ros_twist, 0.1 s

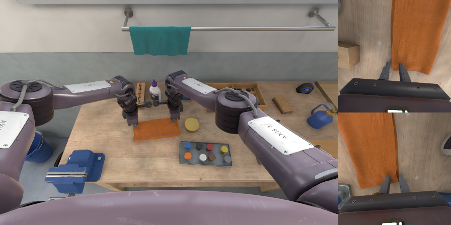R 572 -22 19, 2 0 -100, 99 14 2, 24. L 539 180 18, 1 0 -100, -99 -14 -1, 24. Base. Head 0 56. Camera 129 2 737, 55 0 -83, 0 -100 0

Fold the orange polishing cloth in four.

right_twist: {linear: {x: 0.039, y: -0.009, z: 0.002}, angular: {x: 0.02, y: -0.15, z: 0.00}}
right_gripper: {position: 0.024}
left_twist: {linear: {x: 0.038, y: 0.004, z: -0.004}, angular: {x: -0.01, y: -0.11, z: 0.00}}
left_gripper: {position: 0.024}
cmd_vel: {linear: {x: 0.000, y: 0.000}, angular: {z: 0.00}}
head: {pan: 0.00, tilt: 0.00}
